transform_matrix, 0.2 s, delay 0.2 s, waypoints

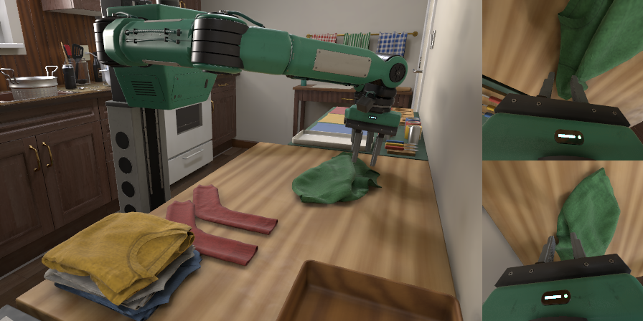R 710 -130 100, -10 0 -100, -100 3 10, 32. L 675 123 57, -1 0 -100, -91 -42 0, 33. Base. Camera 778 -946 352, -42 85 -32, 90 44 -1
right matrix: -0.028 -0.995 -0.096 0.710 -1.000 0.028 0.001 -0.130 0.002 0.096 -0.995 0.100; gripper: 0.032
left matrix: 0.418 -0.909 -0.005 0.675 -0.909 -0.418 0.002 0.123 -0.004 0.004 -1.000 0.057; gripper: 0.033
base: 0.000 0.000 0.000

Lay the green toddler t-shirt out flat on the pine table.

right matrix: -0.141 -0.985 -0.101 0.710 -0.990 0.142 0.001 -0.130 0.014 0.100 -0.995 0.094; gripper: 0.029
left matrix: 0.406 -0.914 -0.004 0.676 -0.914 -0.406 0.002 0.122 -0.004 0.002 -1.000 0.054
